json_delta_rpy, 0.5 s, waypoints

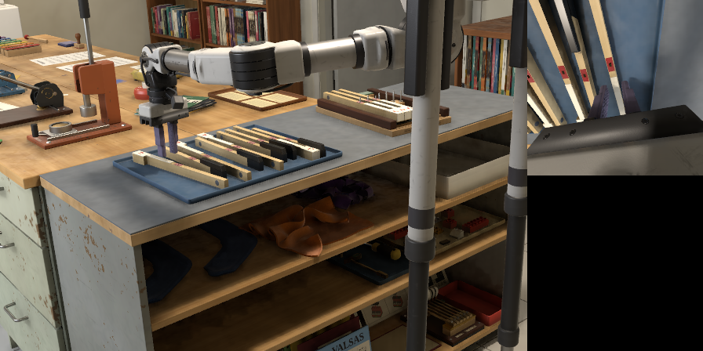R 747 341 57, 0 1 -100, -13 99 1, 24. Camera -723 1136 573, 76 -56 -34, -61 -79 -5

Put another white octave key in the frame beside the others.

{"arm": {"position": {"x": -0.2, "y": 0.5, "z": -21.4}}}
